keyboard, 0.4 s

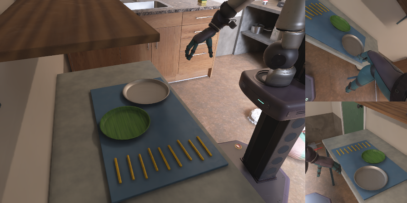R 233 408 937, 0 100 0, -98 0 -21, 96, tips 15 -12 123, 21 106 124, 4 106 125, -13 107 122, -28 104 102. Base. Camera 586, 0 59 81, 100 1 0

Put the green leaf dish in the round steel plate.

> x11 index -4 0 0 middle 0 -44 -15 ring 0 -42 -6 little 2 -24 7
